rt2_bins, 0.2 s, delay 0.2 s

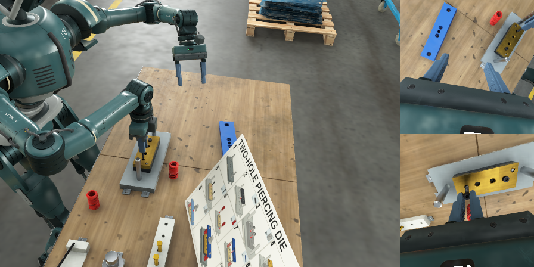R 431 -33 109, 0 0 -100, -24 97 0, 11. L 482 233 212, 31 -44 -84, -81 -58 0, 72. Base. Camera 876 -784 925, -24 71 -66, 93 37 6

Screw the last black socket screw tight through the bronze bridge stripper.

0 128 128 124 128 126 128 255 128 128 128 128 128 128 88 128 128 128
